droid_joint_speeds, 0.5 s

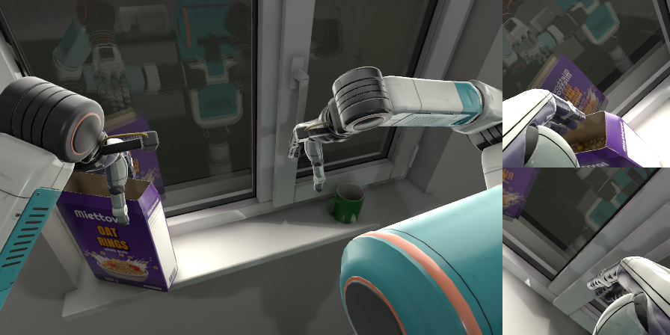R joints 125 29 -80 113 89 -99 84, 422 -10 287, 0 0 -100, 100 0 0, 93, tips 15 -10 122, 21 103 119, 4 105 123, -13 105 119, -28 101 98. L joints 127 73 -78 109 95 -99 33, 416 334 323, -1 0 -100, -100 7 1, 93, tips 15 10 122, 21 -103 119, 4 -105 123, -13 -106 119, -28 -102 98. Torso joints 460. Camera -13 254 661, 76 -26 -60, -32 -95 0

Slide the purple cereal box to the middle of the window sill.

[0.01, 0.59, 0.10, 0.35, 0.13, -0.04, -0.22, 0.00, 0.000, 0.000, 0.000, 0.000, 0.000, 0.000, 0.000, 0.000, 0.000, 0.000, 0.000, 0.000, 0.000, 0.000, 0.000, -0.18, -0.16, 0.01, -0.65, 0.18, 0.13, -1.02, 0.00, 0.000, 0.000, 0.000, 0.000, 0.000, 0.000, 0.000, 0.000, 0.000, 0.000, 0.000, 0.000, 0.000, 0.000, 0.000, 0.000]
